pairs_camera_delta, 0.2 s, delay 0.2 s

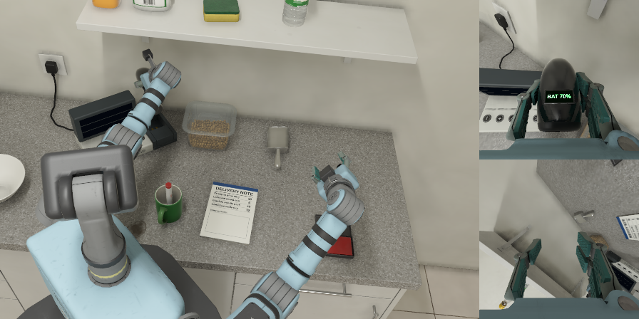R 232 17 1225, 4 -36 93, -73 63 28, 64. L -291 -252 1521, -40 -10 91, 84 -44 32, 58. Camera 1228, 7 -66 -75

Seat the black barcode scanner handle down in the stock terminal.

R: position x=-2 y=+21 z=+23 | L: position x=-2 y=+20 z=+23 grip=-28
